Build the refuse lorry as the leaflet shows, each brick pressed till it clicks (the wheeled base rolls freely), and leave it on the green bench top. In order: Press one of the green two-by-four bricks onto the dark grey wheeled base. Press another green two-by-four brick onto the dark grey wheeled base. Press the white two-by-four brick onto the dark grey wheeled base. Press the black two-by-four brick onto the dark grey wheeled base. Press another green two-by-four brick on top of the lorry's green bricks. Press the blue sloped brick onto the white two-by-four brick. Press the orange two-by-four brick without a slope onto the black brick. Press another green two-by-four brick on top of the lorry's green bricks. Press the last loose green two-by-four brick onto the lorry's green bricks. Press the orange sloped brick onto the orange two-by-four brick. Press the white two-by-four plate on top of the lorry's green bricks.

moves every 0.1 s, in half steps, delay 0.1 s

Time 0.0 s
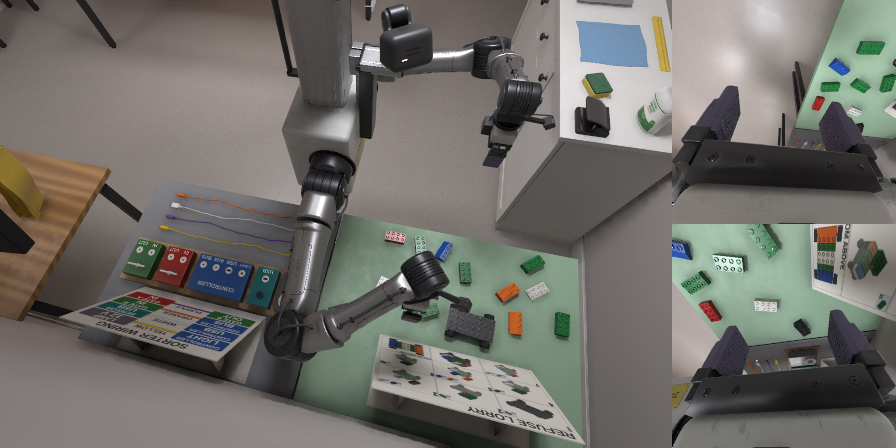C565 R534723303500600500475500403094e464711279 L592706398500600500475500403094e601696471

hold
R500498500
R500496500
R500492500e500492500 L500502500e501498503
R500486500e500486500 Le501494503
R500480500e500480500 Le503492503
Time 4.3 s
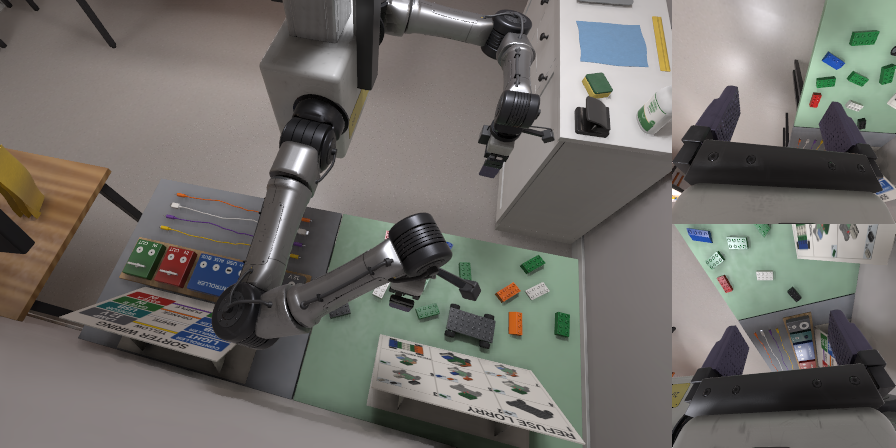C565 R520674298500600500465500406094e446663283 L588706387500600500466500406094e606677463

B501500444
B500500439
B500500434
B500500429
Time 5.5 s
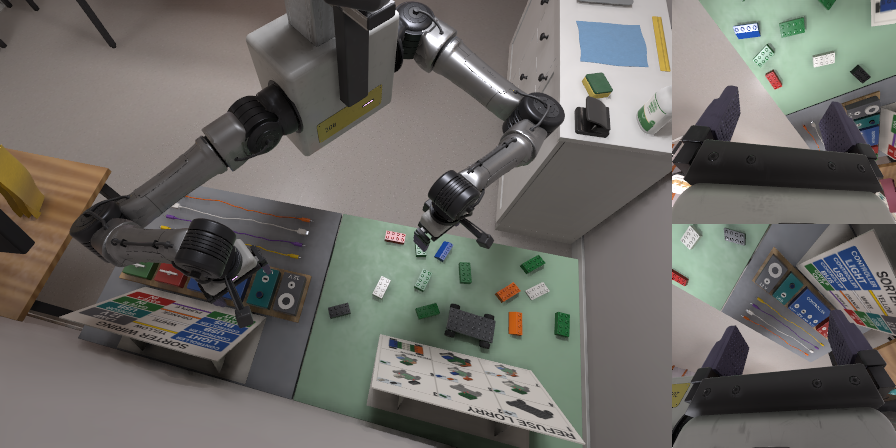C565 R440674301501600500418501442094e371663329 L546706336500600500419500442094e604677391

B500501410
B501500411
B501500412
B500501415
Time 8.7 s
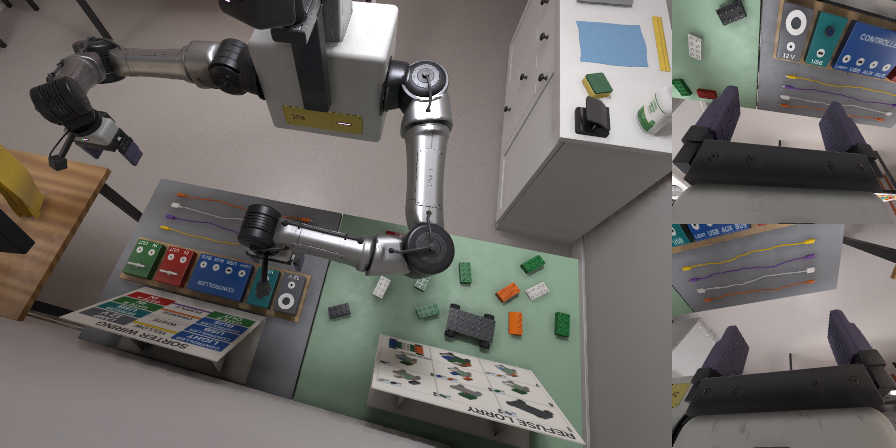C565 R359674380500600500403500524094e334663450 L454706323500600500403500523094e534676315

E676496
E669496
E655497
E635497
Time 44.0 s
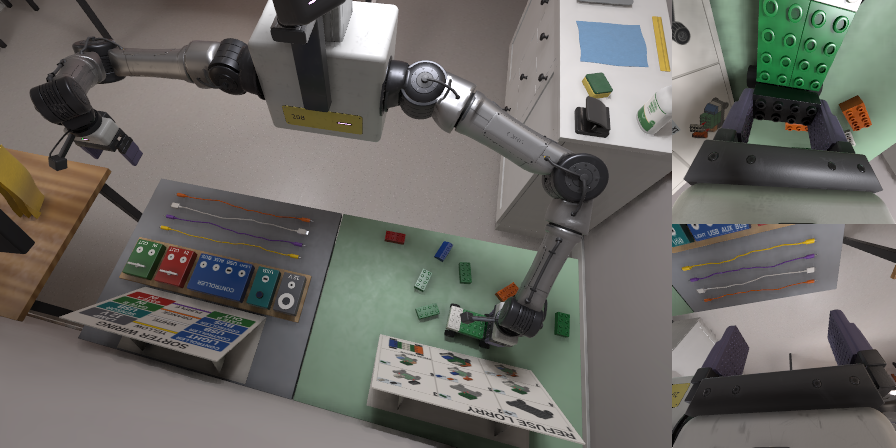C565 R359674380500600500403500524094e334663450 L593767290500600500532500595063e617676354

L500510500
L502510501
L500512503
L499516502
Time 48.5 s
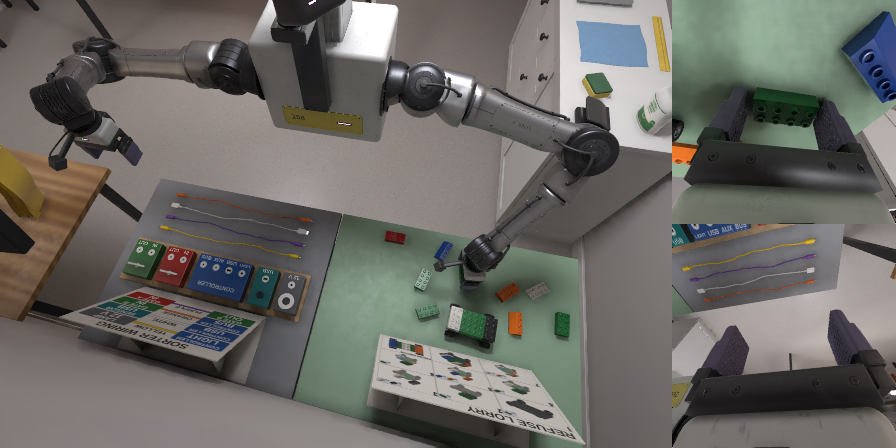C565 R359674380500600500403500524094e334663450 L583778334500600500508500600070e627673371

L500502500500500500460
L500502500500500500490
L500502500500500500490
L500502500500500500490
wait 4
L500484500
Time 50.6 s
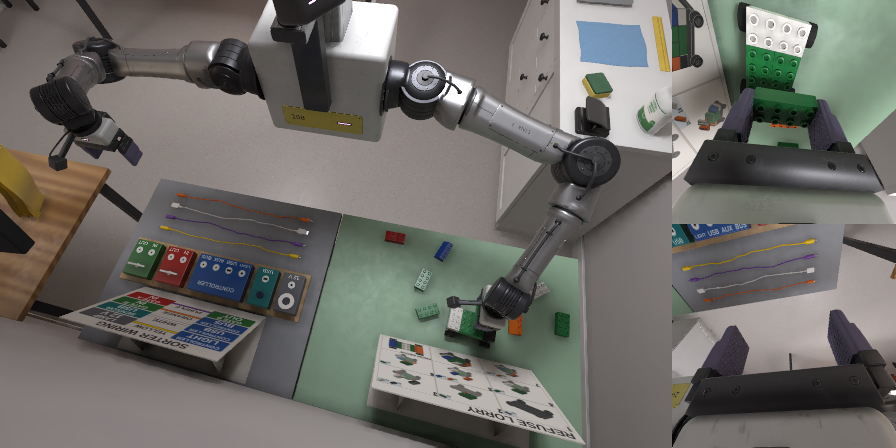C565 R359674380500600500403500524094e334663450 L583755297500600500529500596063e622671360

L501512480500504500500
L501514496
L500512500
hold
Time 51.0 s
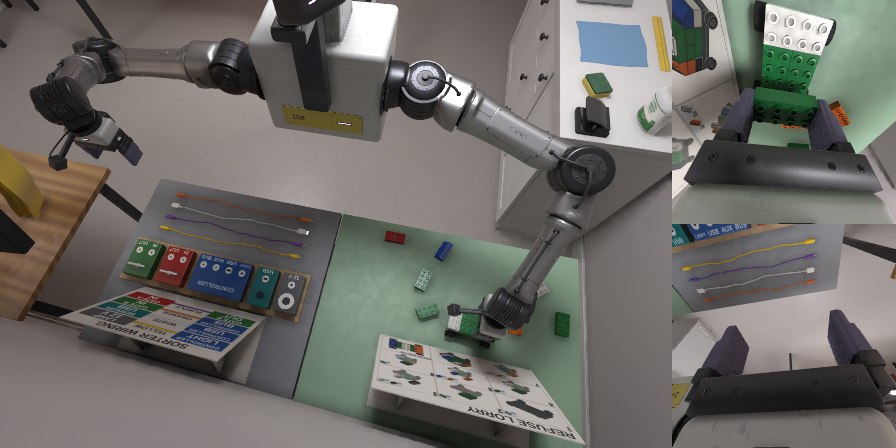C565 R359674380500600500403500524094e334663450 L583757293500600500532500595063e619672356

hold
hold
L503508500
L503516500
L502524501
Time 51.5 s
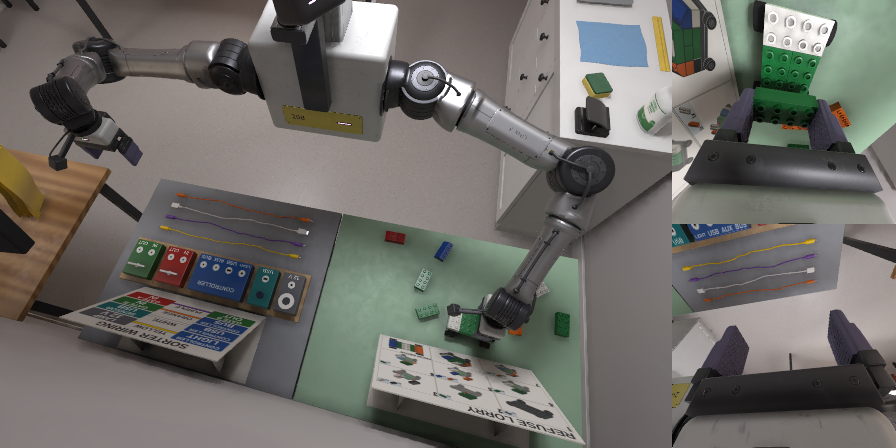C565 R359674380500600500403500524094e334663450 L584758293500600500532500595063e618673356

L500524500
L500520500
L500516500
L500512500
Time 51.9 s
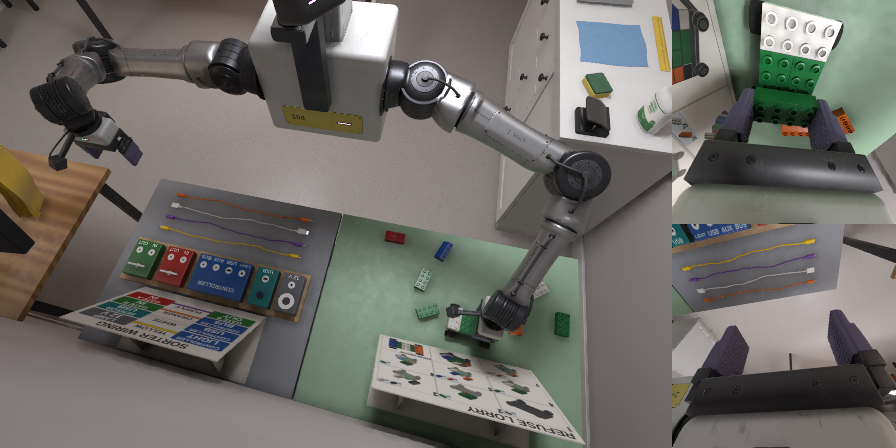C565 R359674380500600500403500524094e334663450 L584763293500600500532500595063e617675355

L500510500
L499512502
L500514503
L498520506
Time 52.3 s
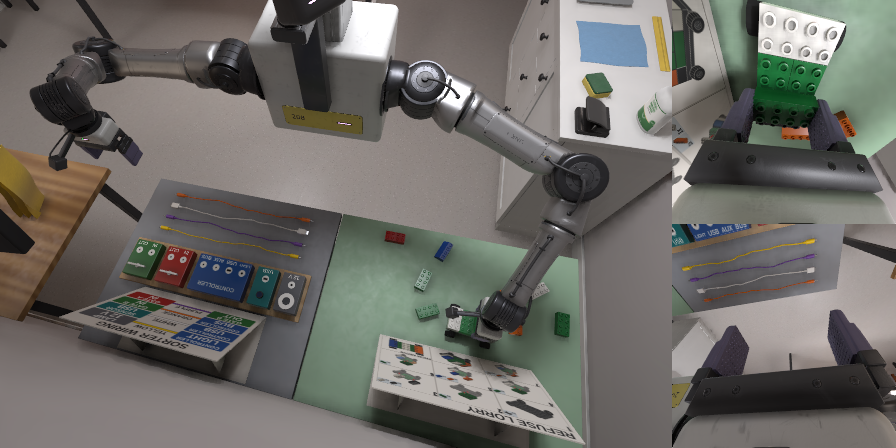C565 R359674380500600500403500524094e334663450 L584764293500600500532500595063e617675354

L495524509
L495526509
L497522507
hold
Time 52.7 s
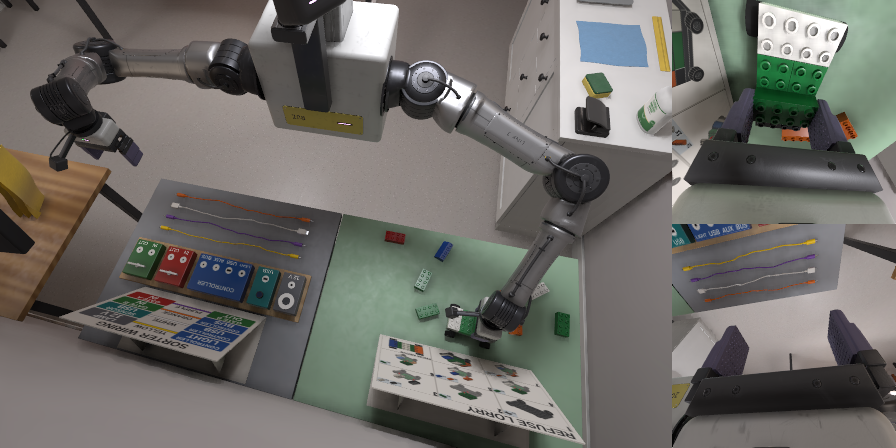C565 R359674380501600500403501524094e334663450 L584765293500600500532500595063e617675354

hold
hold
L499510504500500500518
L499502502500500500522e498496496
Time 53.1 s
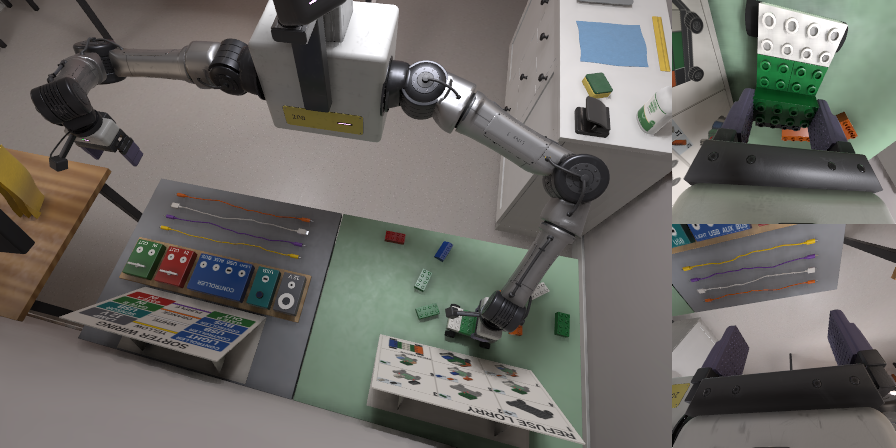C565 R359674380501600500403501524094e334663450 L584765293500600500532500595063e617675354

L500500500e498496496
Le498496496
hold
hold
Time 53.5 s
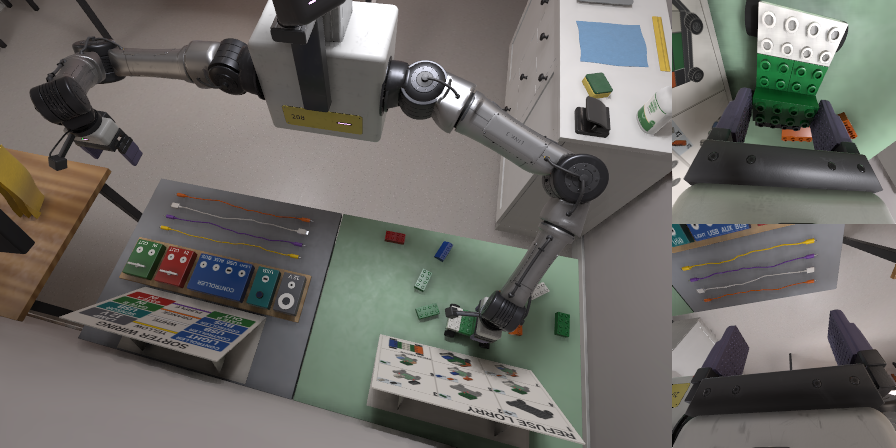C565 R359674380500600500403500524094e334663450 L584765293500600500532500595079e617675354

hold
L500496500
L500480500
L495460506
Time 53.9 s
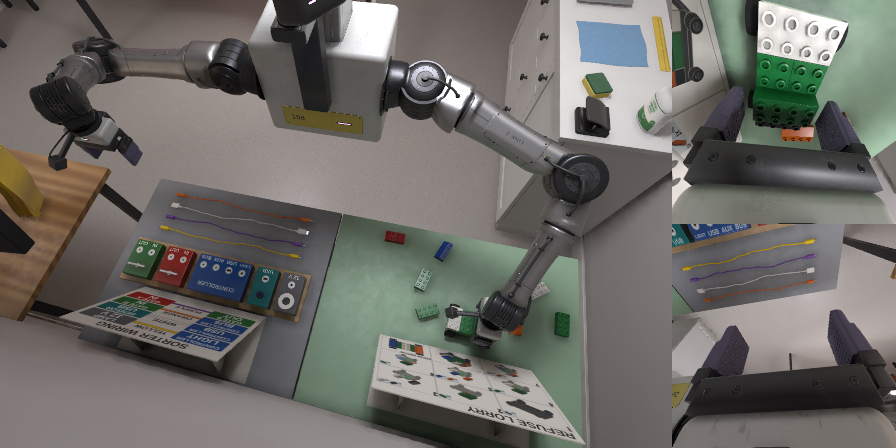C565 R359674380500600500403500524094e334663450 L584765293500600500532500595085e617675354

L475452528500504500500
L450458552500508500500
L432478571500512500500
L423496579500514500500
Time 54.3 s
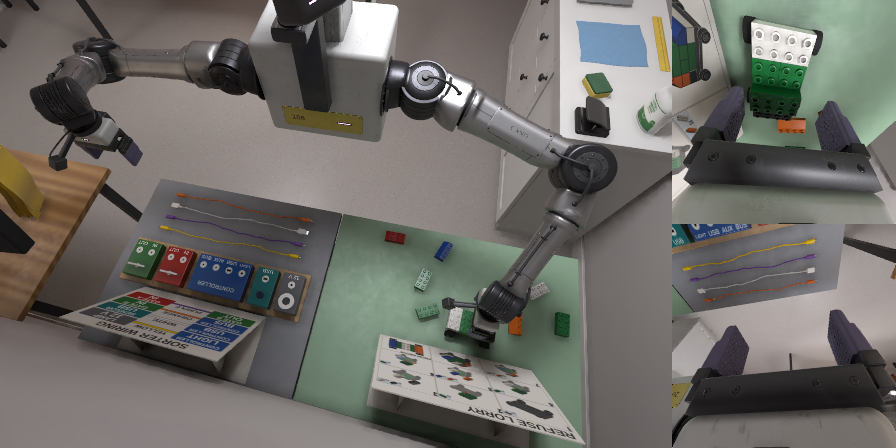C565 R359674380500600500403500524094e334663450 L577756300500600499535501594085e621671359

L420508584502514501500
L420512584502512501500
L422518584503512500500
L426524576500512500500e483516476
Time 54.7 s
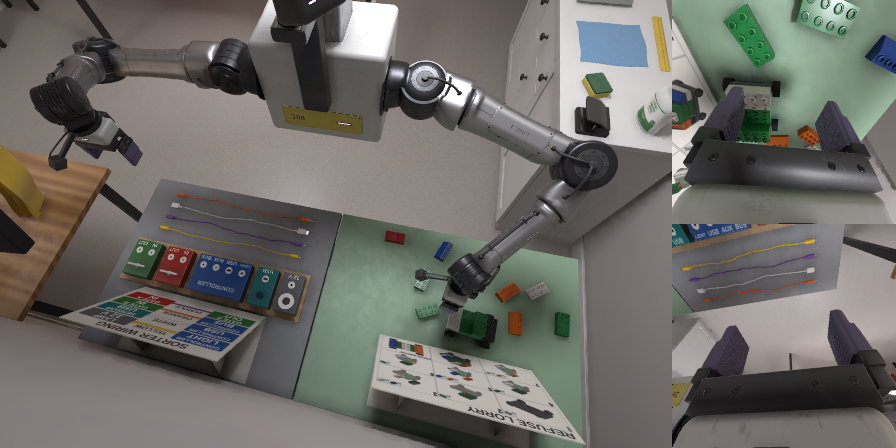C565 R359674380500600500403500524094e334663450 L563757315500600500543500590085e621672359

L439530564500512500500
L454532548500508500500
L476534530
L491530511502502501500
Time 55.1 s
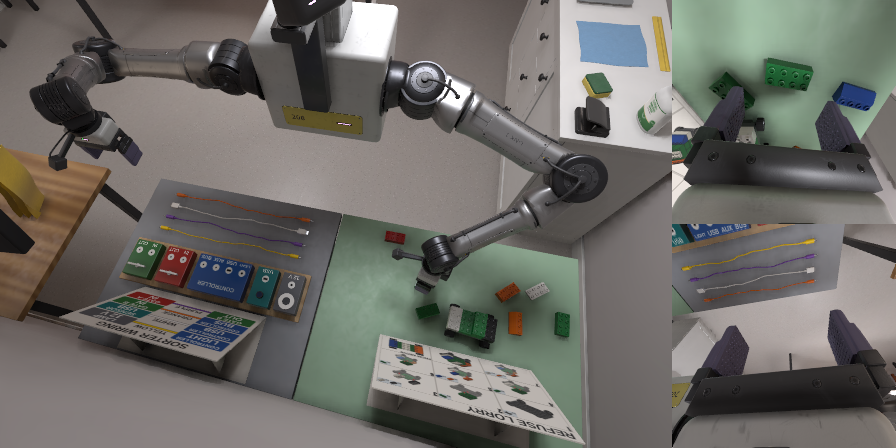C565 R359674380500600500403500524094e334663450 L551762329500600500550500587085e617676355

L500518500
hold
L500500500
hold
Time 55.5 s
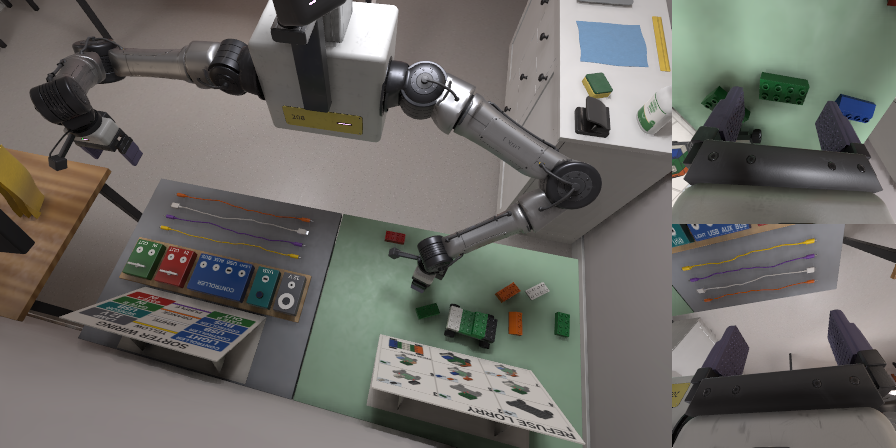C565 R359674380500600500403500524094e334663450 L549766330500600500550500586085e616679353

L500504500
L500516500
L497532500
L499544502
L500546500500500500466
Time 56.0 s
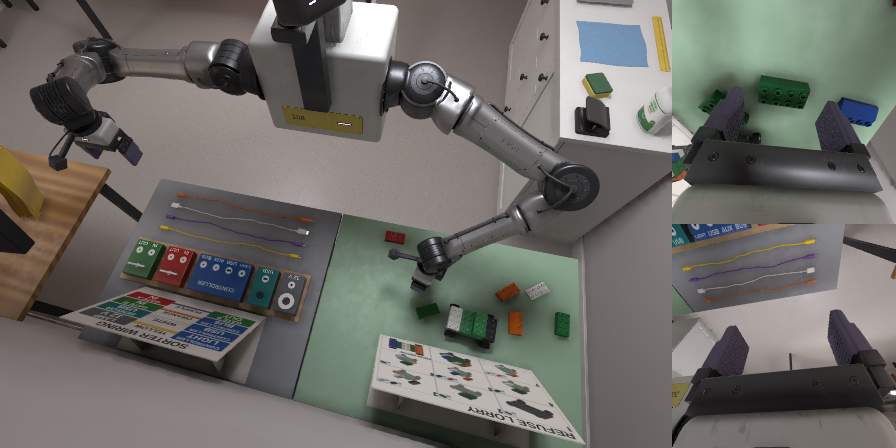C565 R359674380500600500403500524094e334663450 L549771330500600500550500586085e614681352

L500538500
L500526500
L500514500
hold
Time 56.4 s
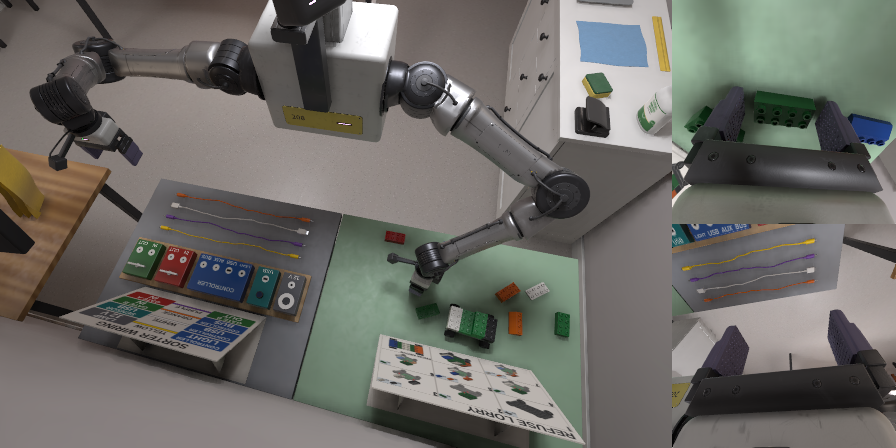C565 R359674380500600500403500524094e334663450 L549778330500600501550500586076e612684351

hold
L500500500500500500460
L500500500500500500490
L500500500500500500490
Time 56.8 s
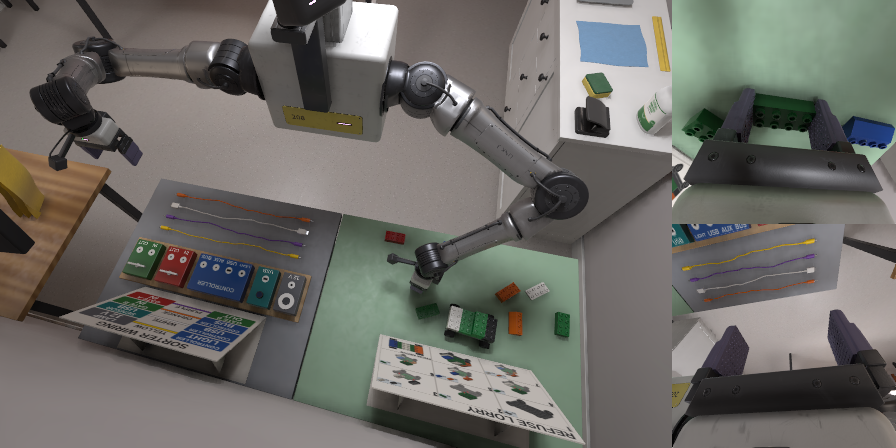C565 R359674380500600500403500524094e334663450 L549778330500600500550500586063e612684351

L500500500500500500490
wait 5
L500478500
L501454498
L509426489500496500500
L519414477500492500500
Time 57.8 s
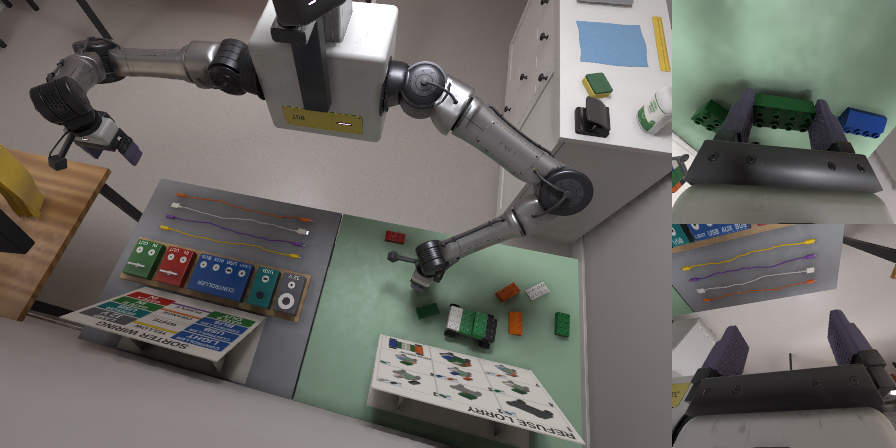C565 R359674380500600500403500524094e334663450 L549772330500600500550500586063e614682352

L534414455500488500500
L549428436500488500500
L558446421500488500500e514464514
L565462413500486500500
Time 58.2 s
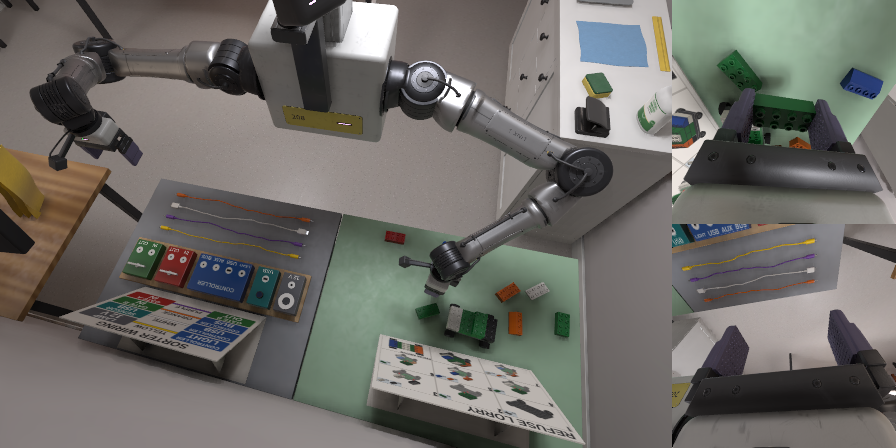C565 R359674380501600500403500524094e334663450 L558755318500600500542500591063e620672358

L567476410500486500500
L565486413500488500500
L556500427498490499500
L542514444498492499500
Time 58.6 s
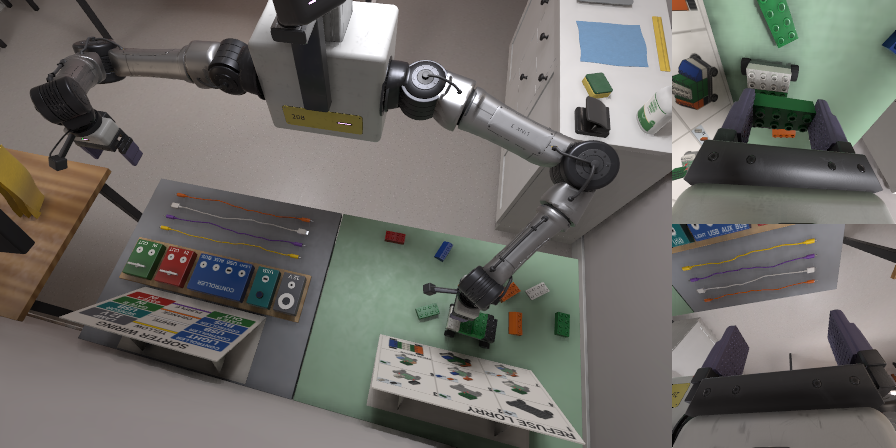C565 R359674380500600500403500524094e334663450 L570751302499600501535500594063e620670357

L525526469
L509528489
L500522500
L499514502
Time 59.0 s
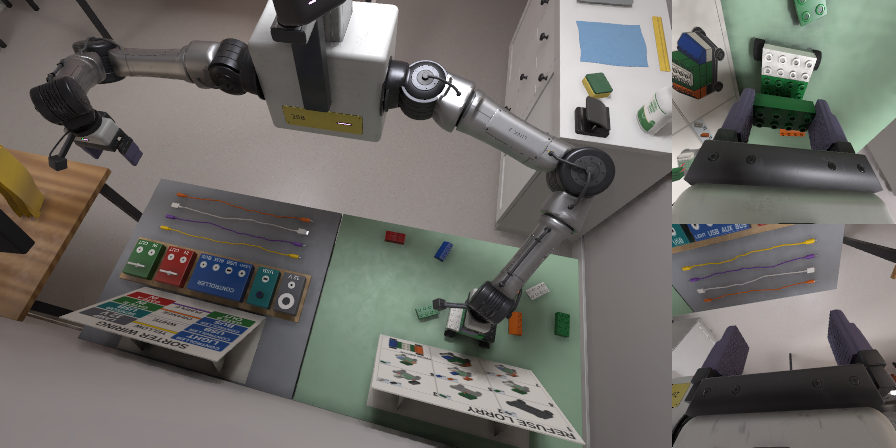C565 R359674380500600500403500524094e334663450 L574756297500600500533500595063e618672355

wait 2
L500500500
hold
L500502500
L500510500500498500500
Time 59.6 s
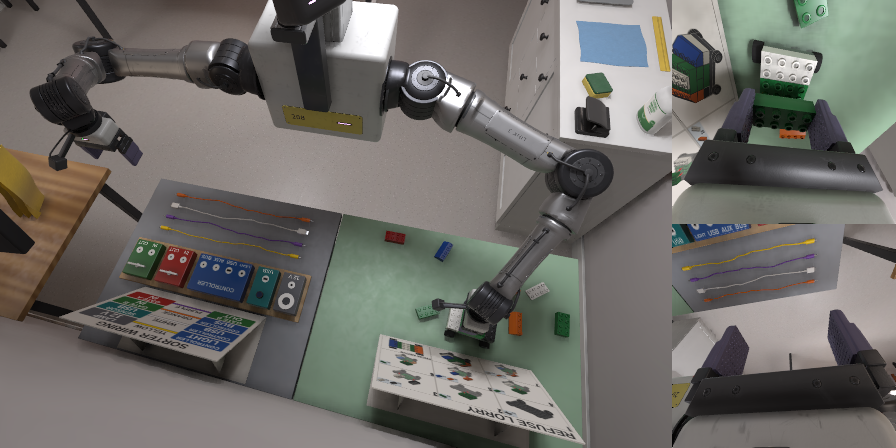C565 R359674380500600500403500524094e334663450 L574757297500600500533500595063e618673354

L497520500
L497526500500498500500
L500524500
L503520500
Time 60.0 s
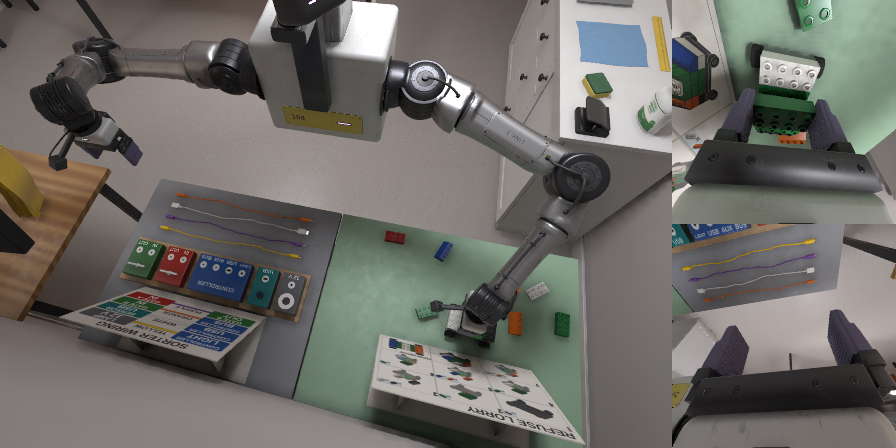C565 R359674380500600500403500524094e334663450 L574762297500600500531500595063e617674353

L503516500
L501512498
L500510500
L499512502
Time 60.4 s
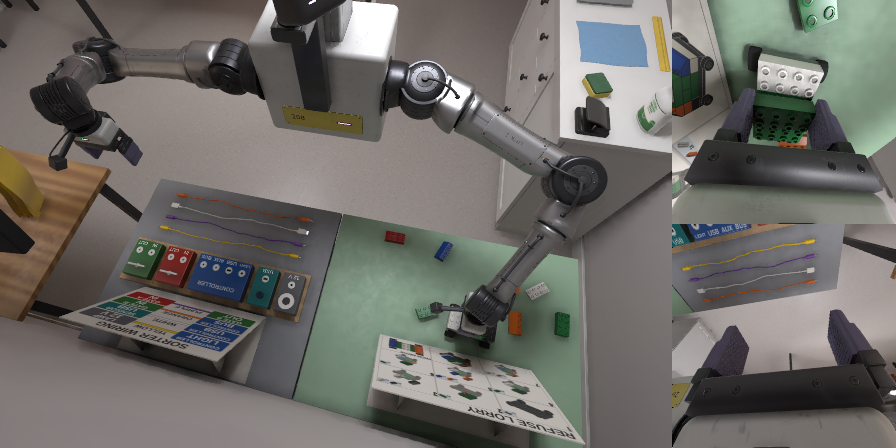C565 R359674380500600500403500524094e334663450 L575764296500600500531500595063e616675353

L497514503
L497520507
L495526509
hold
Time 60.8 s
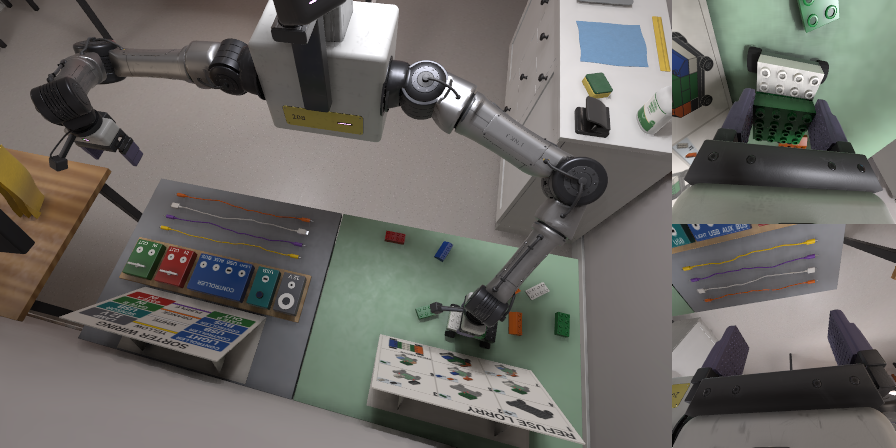C565 R359674380501600500403501524094e334663450 L574765296500600499531501595063e616676353

hold
hold
L499512504502500501518
L499504502502500501522
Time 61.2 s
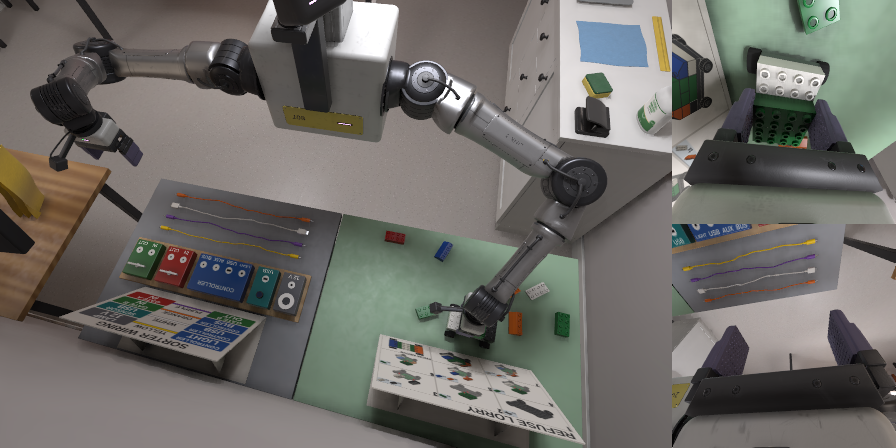C565 R359674380501600500403501524094e334663450 L574765296500600499531501595063e616676353

L500502500
hold
hold
hold
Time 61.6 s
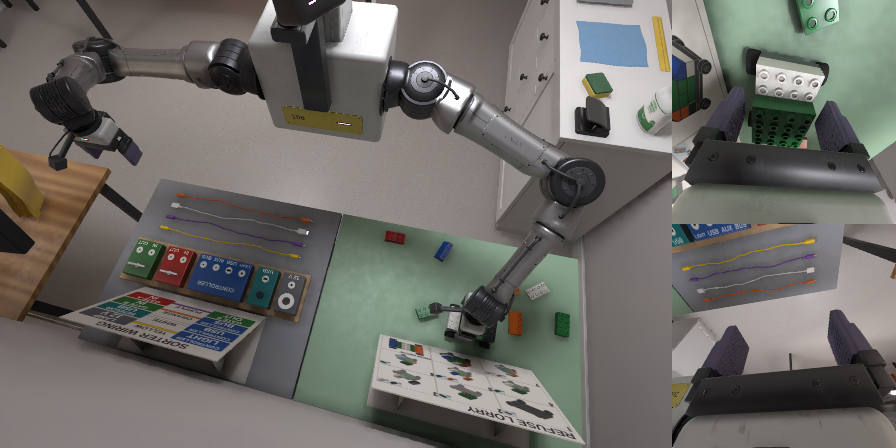C565 R359674380500600500403500524094e334663450 L574766296499600500531500595085e616676352

hold
L499496502
L500480500
L500460503
L503448525500504500500
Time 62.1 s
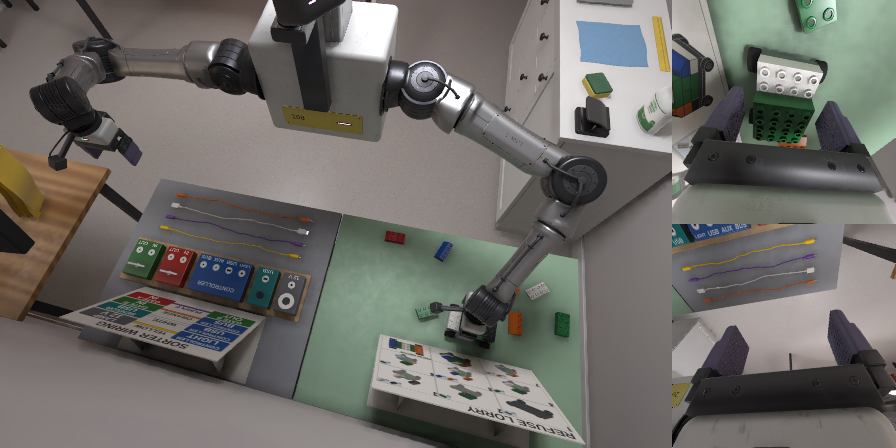C565 R359674380500600500403500524094e334663450 L574762297499600500531500595085e617675354

L506448553501510498500
L503470582501514498500
L499496600500516500500
L494514610500516500500
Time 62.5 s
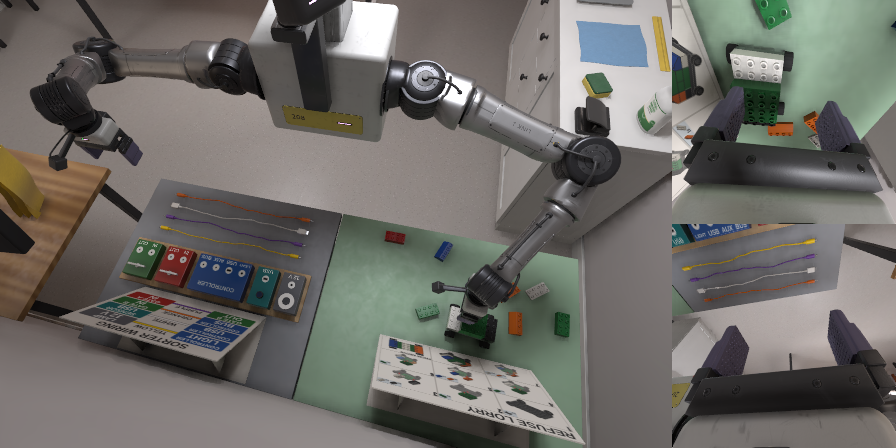C565 R359674380501600500403501524094e334663450 L575755311500600500539500592085e624670364

L488518611500516500500
L482520609502514501500
L480522607502514501500
L479522603500516500500
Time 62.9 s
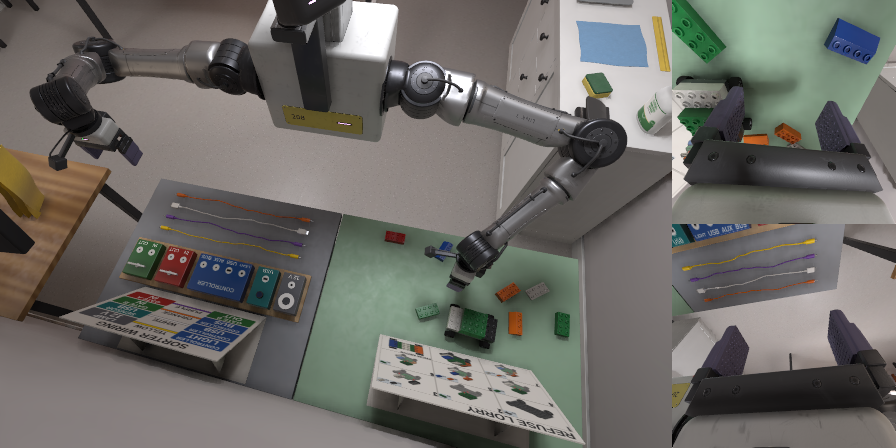C565 R359674380500600500403500524094e334663450 L572759334500600500549500587085e628669374

L479524599500516500500
L481524585502512501500
L486524568502510501500
L492522542
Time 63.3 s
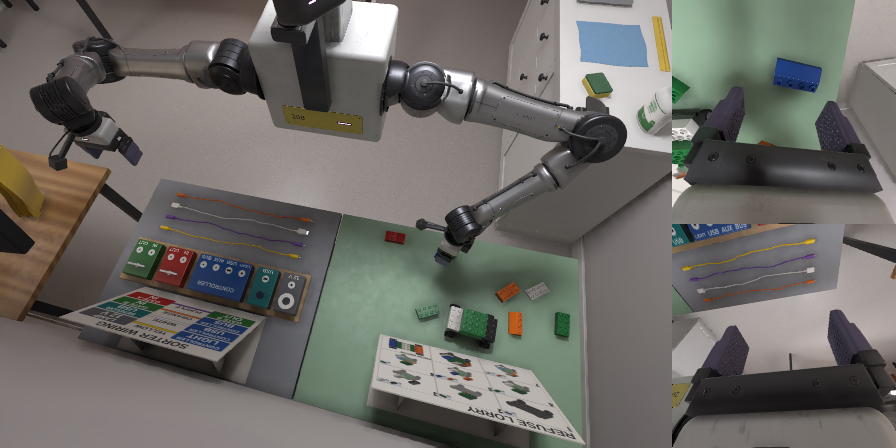C565 R359674380500600500403500524094e334663450 L568764351500600500557500582085e629669377

L497520520500504500500
L499514504
hold
hold
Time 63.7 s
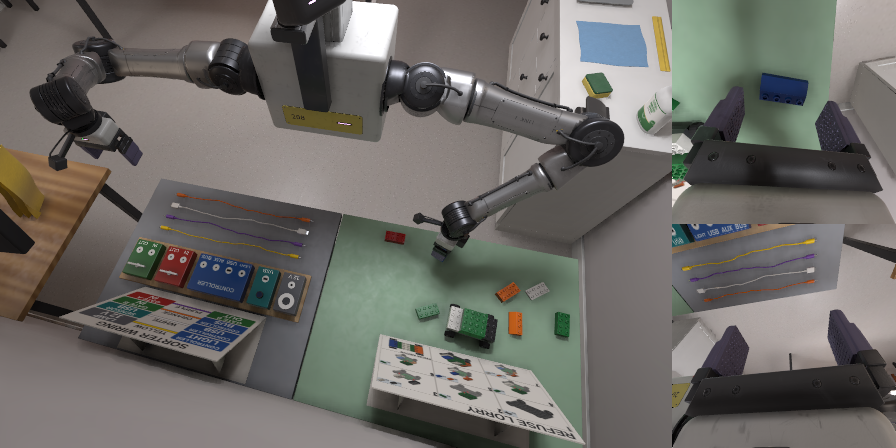C565 R359674380500600500403500524094e334663450 L568767354500600500558500581085e629671376

hold
L500516500
L500532500e490512477
L499544502
L500544497500502500466
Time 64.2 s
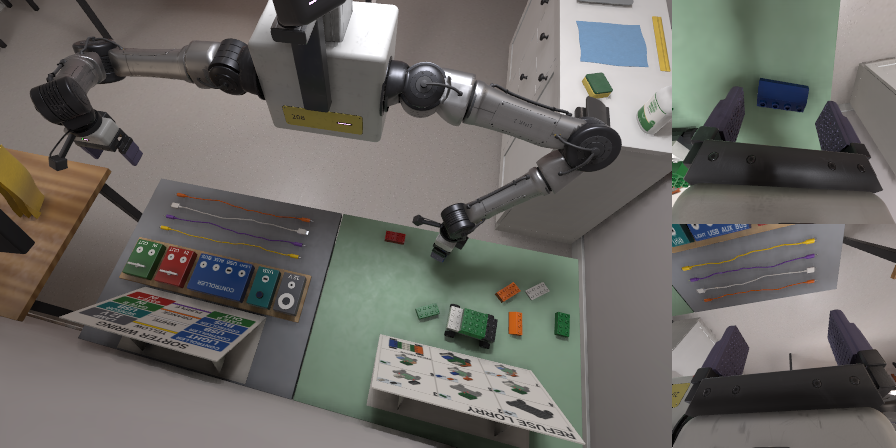C565 R359674380500600500403500524094e334663450 L568772354500600500558500581085e627673372

L502538501
L500526500500500500500
L500512500
L500504500
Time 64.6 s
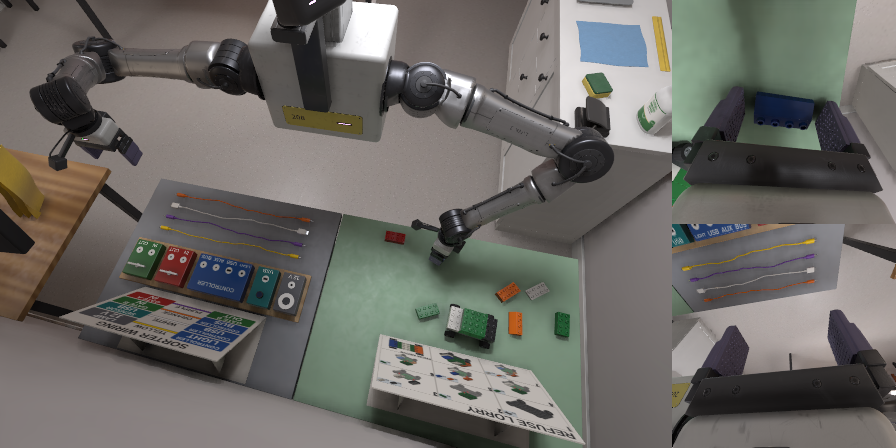C565 R359674380500600500403500524094e334663450 L568778354500600500559500581075e626676369

hold
L500500500500500500460
L500500500500500500490
L500500500500500500490
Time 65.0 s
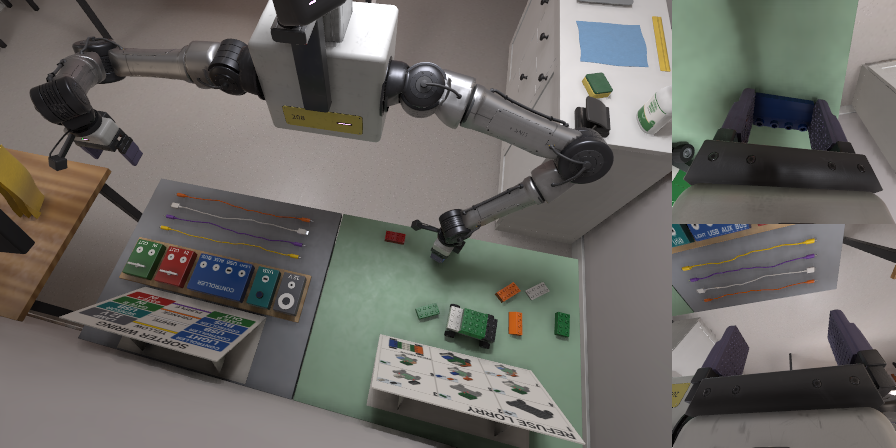C565 R359674380500600500403500524094e334663450 L568778354500600500559500581063e626676369

L500500500500500500490
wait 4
L500480500
L501460496
L505440478500494500500
L508432455500490500500
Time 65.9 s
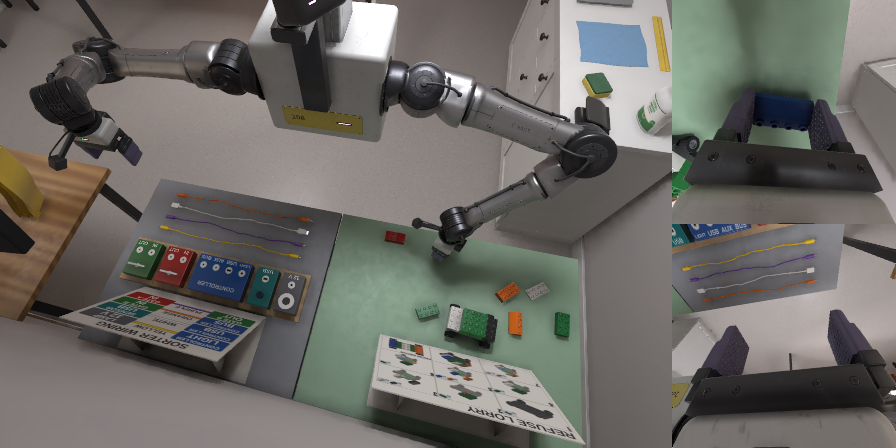C565 R359674381500600500403500524094e334663450 L568771352500600500558500582063e628672373

L511434429500486500500
L512444412500486500500
L511456401500484500500
L506464397500484500500
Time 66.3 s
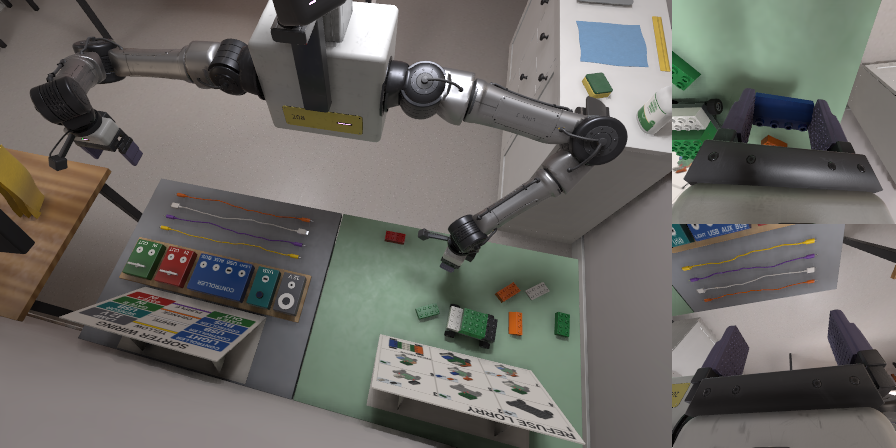C565 R359674380500600500403500524094e334663450 L570759336500600500549500587063e628669373

L500472395500484500500
L494476393498486499500
L489484396498486499500e469506439
L485490401500486500500e463506434
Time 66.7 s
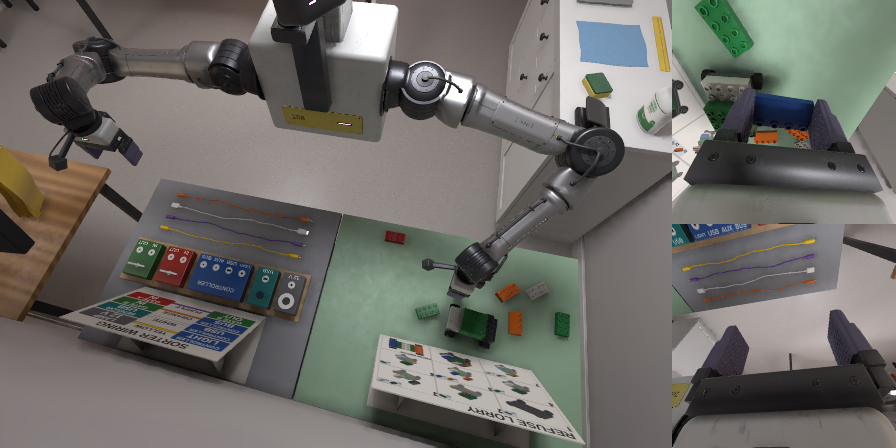C565 R359674380500600500403500524094e334663450 L569754314500600500540500592063e623670363

L485498413500486500500
L487504430500490500500
L493512458498494499500
L498518480498496499500
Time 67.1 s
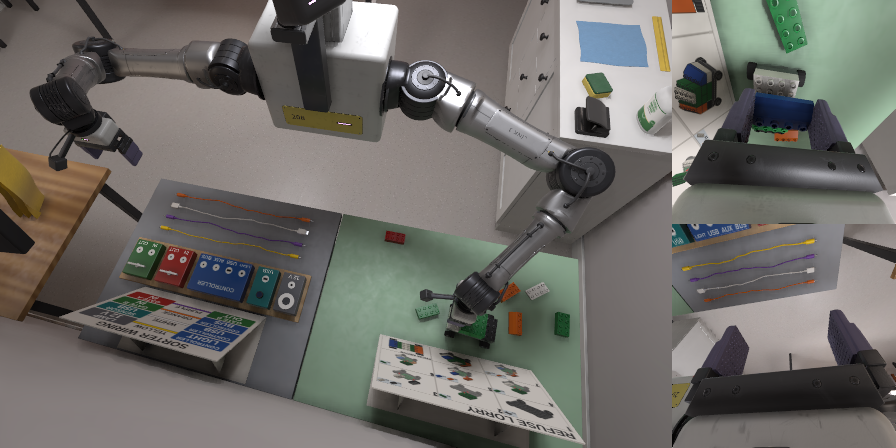C565 R359674380500600500403500524094e334663450 L567754300500600501533499594063e618672354

L499518494
L501512498
L500506500
hold
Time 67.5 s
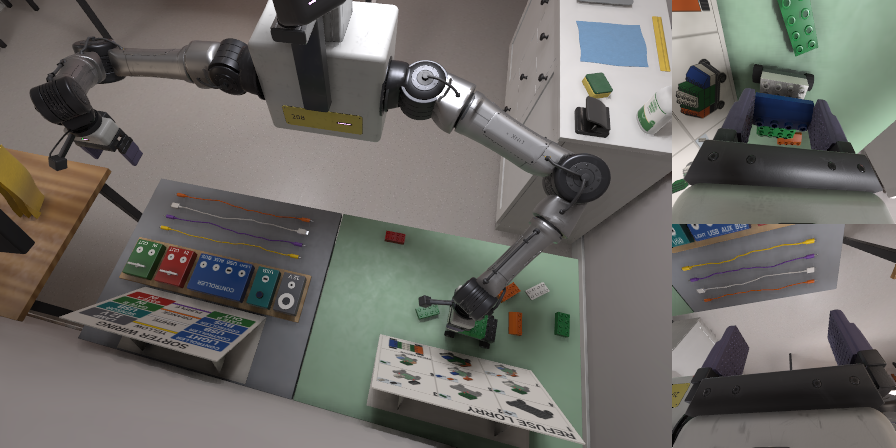C565 R359674380500600500403500524094e334663450 L567757299500600500532500595063e616673352

hold
hold
L500508500
L500518500500498500500
L500524500
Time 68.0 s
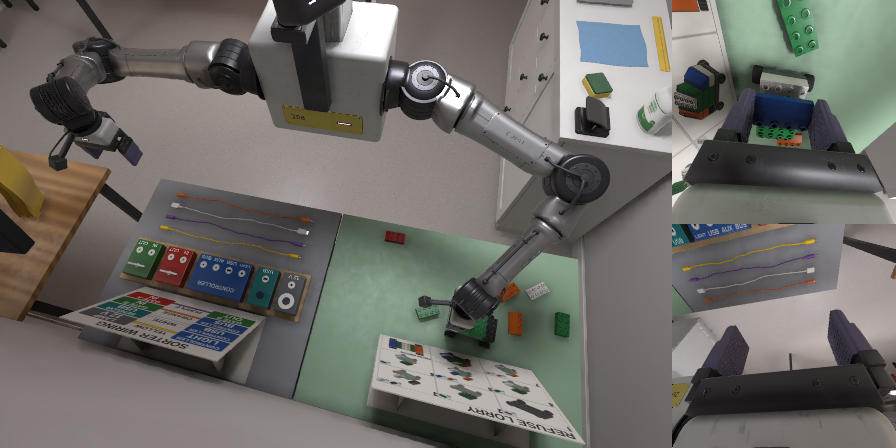C565 R359674380500600500403500524094e334663450 L567759299500600500531500595063e616674352

L500524500
L502520501
L503516500
L503512500
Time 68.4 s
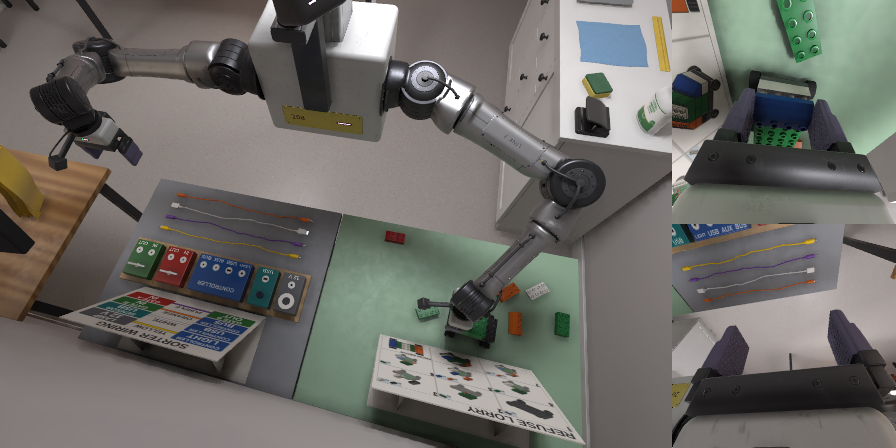C565 R359674380500600500403500524094e334663450 L567763299500600500531500595063e615676351

L500510500
L499512502
L499514504
L498520506
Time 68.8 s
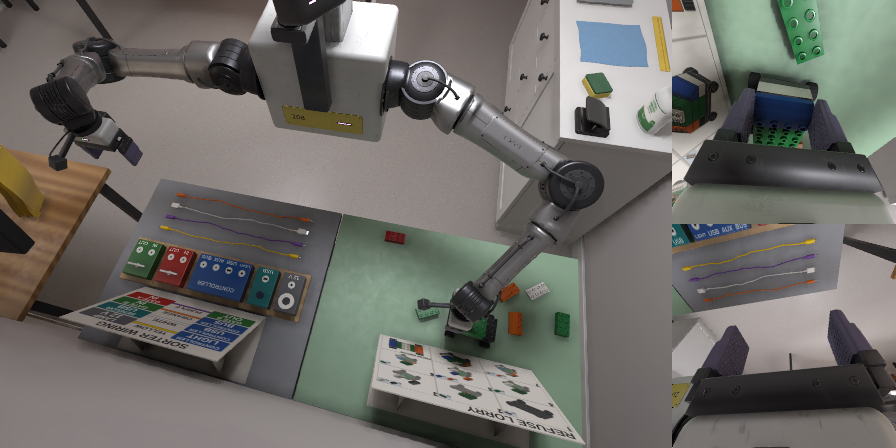C565 R359674380500600500403500524094e334663450 L567764299500600500531500595063e614676351

L497524507
L497524507
L498520509
hold
